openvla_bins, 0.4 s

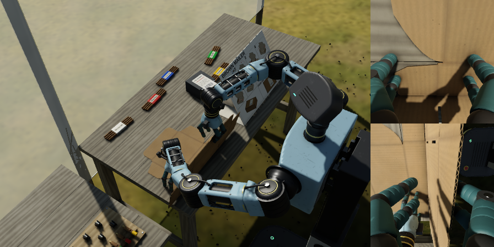R 114 49 1695, 5 66 75, 81 41 -42, 40, tips 19 -28 131, 19 28 131, -19 27 131, -19 -28 131. L -42 242 1773, 6 66 75, 59 -63 51, 99, tips 19 58 131, 19 -58 131, -19 -58 131, -19 58 131. Base. Camera 1495, -6 -66 -75

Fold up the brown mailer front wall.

170 166 127 131 125 131 89 128 128 128 128 128 128 128 129 128 128 128 128 129 127 127 128 128 128 227 128 128 128 128 128 128 128 129 129 128 128 128 128 128 128
